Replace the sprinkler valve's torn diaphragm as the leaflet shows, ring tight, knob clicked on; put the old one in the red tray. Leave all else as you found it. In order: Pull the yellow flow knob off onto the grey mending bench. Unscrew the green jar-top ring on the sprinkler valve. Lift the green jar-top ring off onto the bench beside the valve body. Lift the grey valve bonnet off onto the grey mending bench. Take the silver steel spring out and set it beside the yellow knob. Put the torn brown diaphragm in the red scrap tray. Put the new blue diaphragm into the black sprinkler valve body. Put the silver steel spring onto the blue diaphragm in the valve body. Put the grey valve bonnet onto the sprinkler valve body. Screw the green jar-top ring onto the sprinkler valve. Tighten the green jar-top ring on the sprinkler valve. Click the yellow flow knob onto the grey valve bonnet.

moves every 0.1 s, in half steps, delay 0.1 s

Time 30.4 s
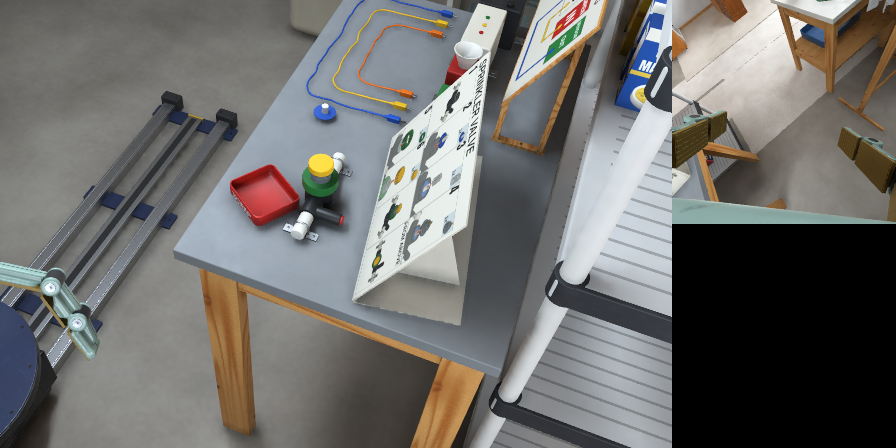C552 R422702339552575459415538463176e353525394

hold
R500500500
R503500503
R508502510503498500500
R515504516503496500500
R518506522503494500500
R523508529504494501500
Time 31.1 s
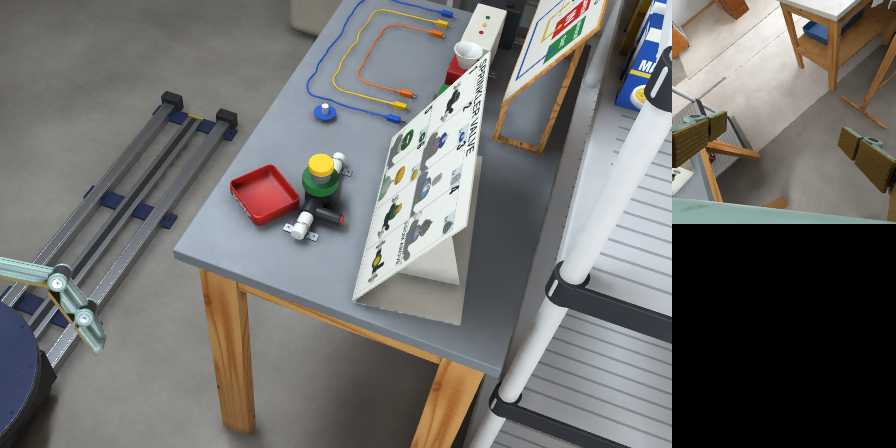C552 R425703343553576461416539462176e355525395

R527510535507492501500
R532510542507490501500
R534512546507488501500
R535512553510488501500
R537516557510486501500
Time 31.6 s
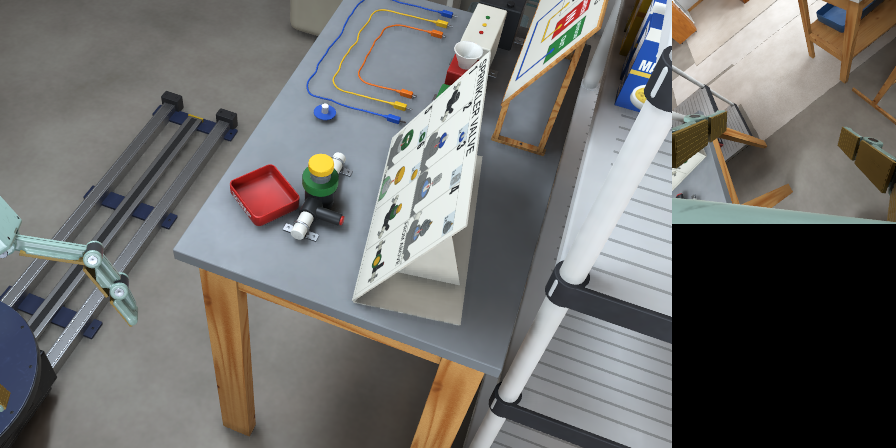C552 R433706355554579470419540457176e359526398

R537518563511486502500
R538518569510484504500
R537518573512482505500
R535518577512482505500
R534522579510484507500
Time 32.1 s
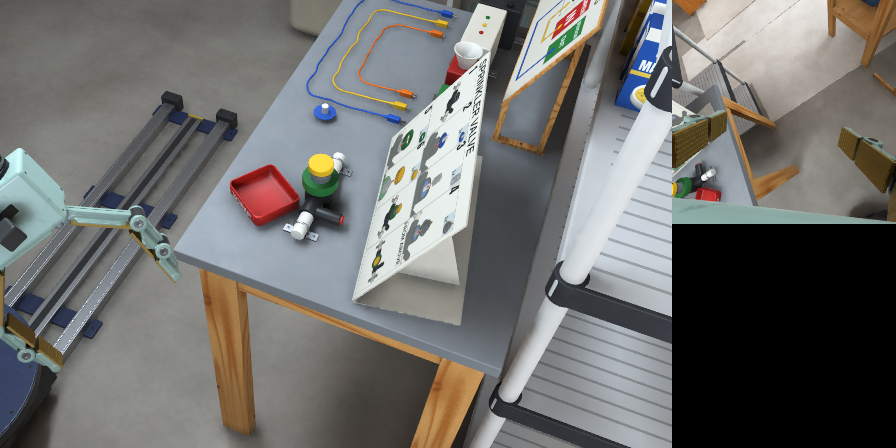C552 R444711373554583484423540450176e366528404

R531522582509482508500
R528522582510482509500
R523524582509482511500
R521524581506482511500
R520524580505482510500
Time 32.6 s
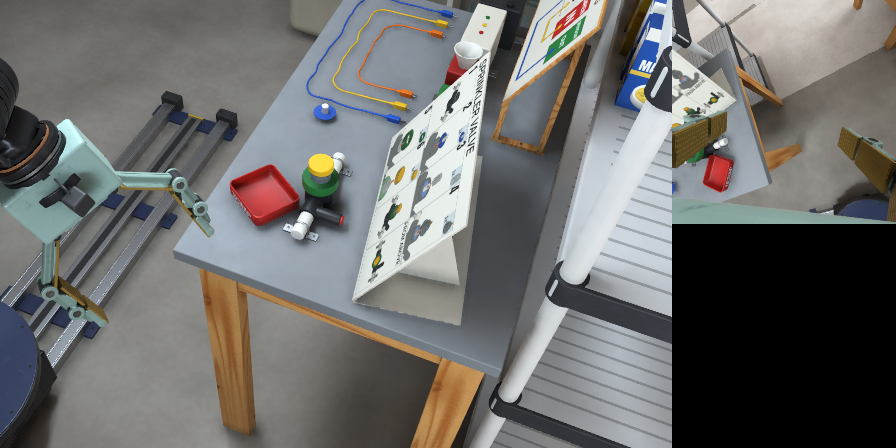C552 R451717396546589496428535441176e375531413

R517524577503482511500
R517524574501482511500
R517524571501482511500
R515520570499484510500
R515520564495486509500
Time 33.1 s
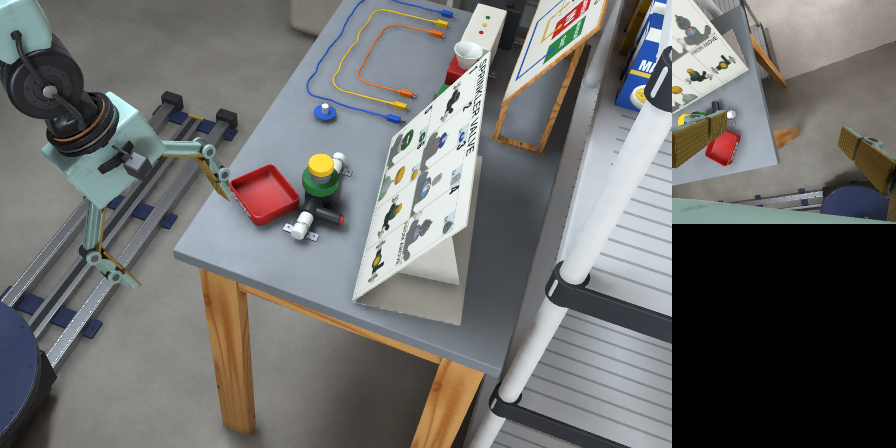C552 R456722416536593502434527430176e383534424

R516518560493486507500
R520516556492486506500
R521514554492486506500
R524510554490486505500
R527508551489488503500
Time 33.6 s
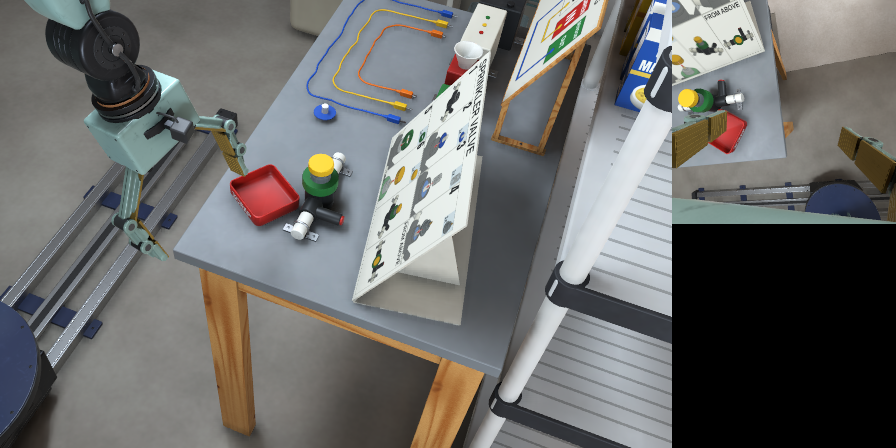C552 R462727432530595497443516420176e390538438

R531504549489488501500
R534502549487488496500
R535498548487490494500
R542494552487490494500
R547492556487488491500
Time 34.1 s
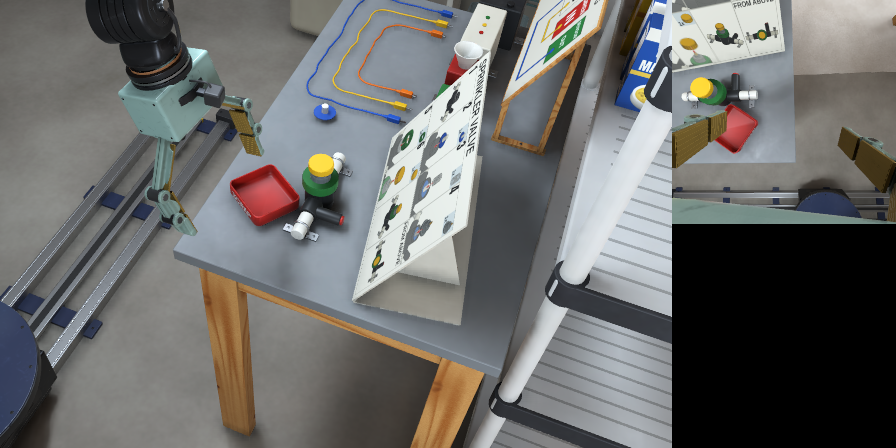C552 R470728445532594489452506413176e394541451

R544492553488490492500
R542488549490492491500
R541490550491490489500
R541488550494490489500
R539486549494492489500
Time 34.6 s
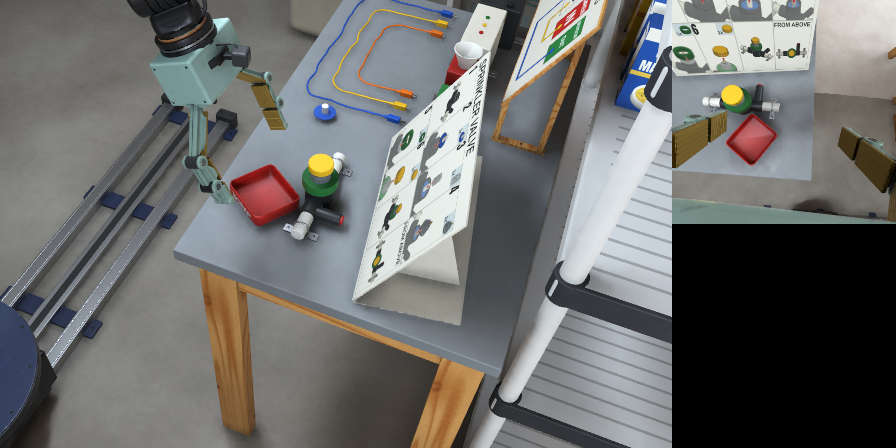C552 R482726459540590484460501408176e396544464

R537488549494492489500
R532488548494492489500
R529488542497494489500
R526488540498494490500
R523490537498494493500
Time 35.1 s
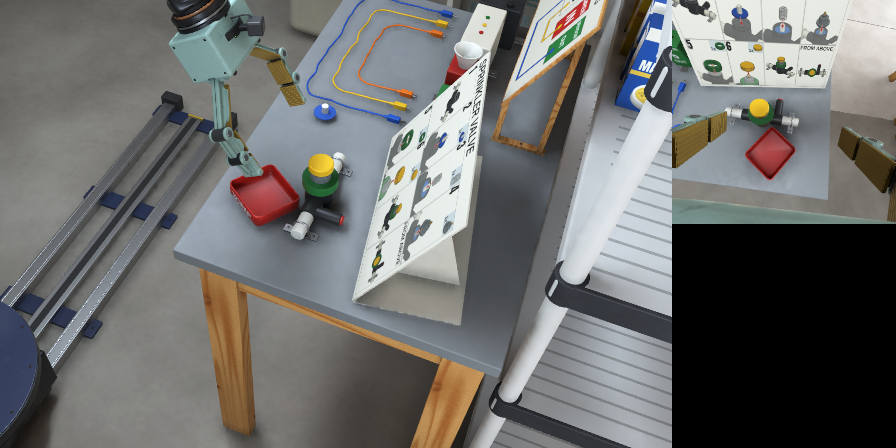C552 R490723471548586482466500406176e396546473

R520490531498494493500
R516492527498496493500
R511492521500496494500
R511496515
R506496508500498497500
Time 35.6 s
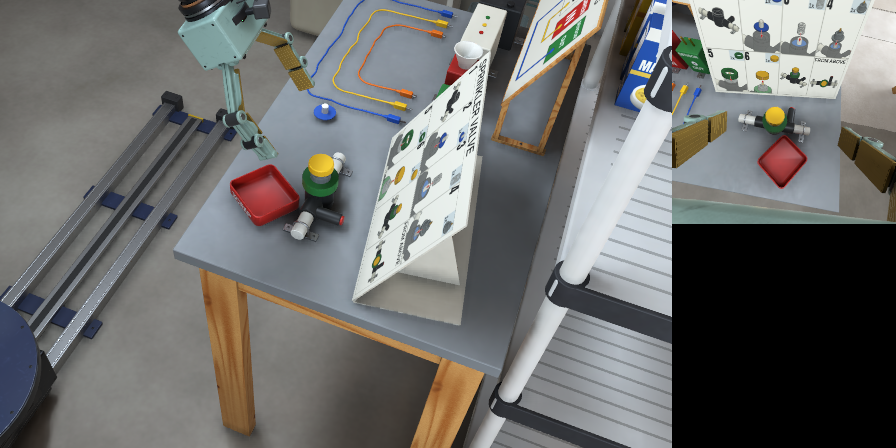C552 R494721478553583483469500405176e396547477

hold
hold
hold
hold
R495490503500500500460
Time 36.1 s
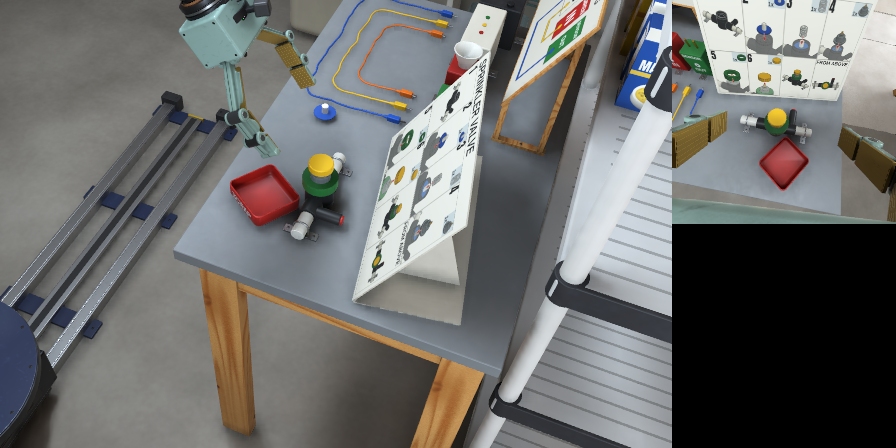C552 R494721478553583483470500405176e396547477

R490486505500500500460
R504512504500500500460
R528550501
R548576497500500500460
R548578497501500499460
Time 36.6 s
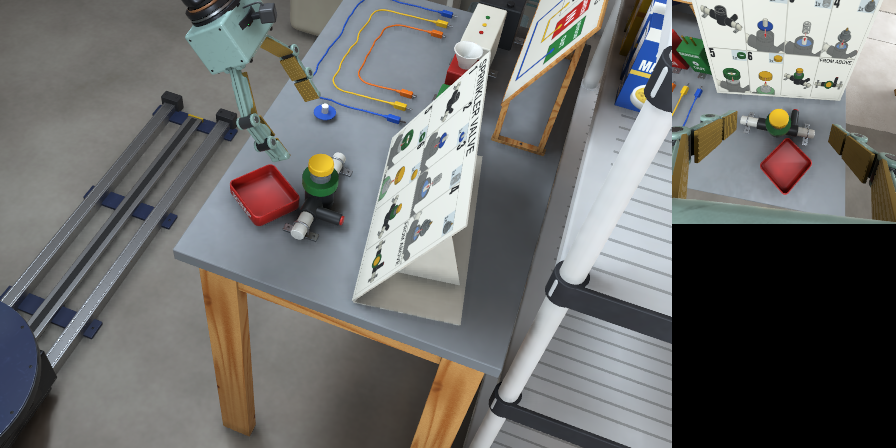C552 R499729479553583483469499405137e402553479

R544570499501500499460
R537558498500500497460
R525538496500498497460
R517522496
R507510498
